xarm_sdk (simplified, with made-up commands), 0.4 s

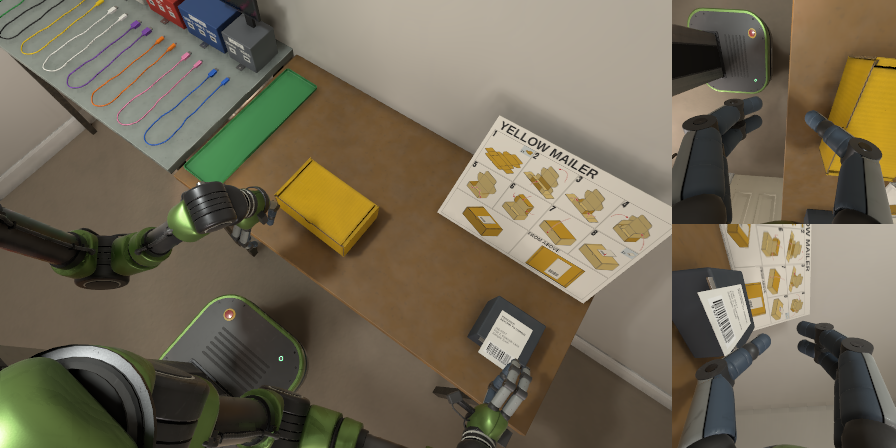R 459 -619 948, 100 2 0, 0 0 100, 29, tips 0 -23 145, 12 22 147, -12 22 146. L 378 -9 933, -5 0 -100, 100 -4 -5, 47, tips 0 32 145, 12 -32 146, -12 -32 147. Base. Camera 242 -355 1757, 29 24 -93, 61 -79 -2
right.set_servo_cartesian([458.6, -619.0, 948.0, 89.8, 0.1, 91.2])
right.set_gripper_position(194)
right.move_thumb(0.0, -23.5, 145.4)
right.move_index(11.5, 22.3, 146.5)
right.move_middle(-11.5, 22.4, 146.4)
left.set_servo_cartesian([378.2, -8.7, 932.6, -177.0, 0.2, 87.5])
left.set_gripper_position(317)
left.move_thumb(0.0, 32.4, 145.1)
left.move_index(11.5, -31.5, 146.1)
left.move_middle(-11.5, -31.8, 146.6)
base.move(0.0, 0.0, 0.0)

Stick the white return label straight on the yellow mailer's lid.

right.set_servo_cartesian([459.9, -619.8, 947.2, 89.9, 0.1, 91.2])
right.move_thumb(0.0, -24.0, 144.9)
right.move_index(11.5, 22.5, 146.5)
right.move_middle(-11.5, 22.8, 146.4)
left.set_servo_cartesian([379.4, -9.5, 932.3, -177.0, 0.2, 87.5])
left.set_gripper_position(316)
left.move_thumb(0.0, 32.2, 145.2)
left.move_index(11.5, -31.1, 146.1)
left.move_middle(-11.5, -32.1, 146.6)
base.move(-51.4, 26.2, 0.0)
